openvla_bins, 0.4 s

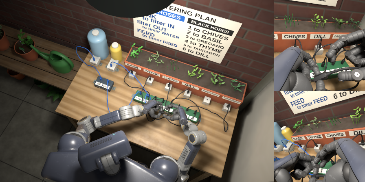R 162 114 1375, -79 -4 61, 35 -84 41, 28, tips 15 25 124, 24 68 125, 6 68 125, -10 40 66, -22 39 60. L 141 126 1426, 70 53 48, -37 84 -39, 2, tips 17 -34 106, 19 -57 107, 6 -45 63, -10 -43 56, -22 -42 51. Base. Camera 2372, -2 -42 -91

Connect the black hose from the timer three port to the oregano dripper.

126 131 136 135 124 133 58 128 131 128 128 126 128 128 126 129 128 128 128 129 128 128 128 128 128 128 128 128 0 128 128 128 128 128 128 128 128 128 128 128 128 128 128 128 128 128 128
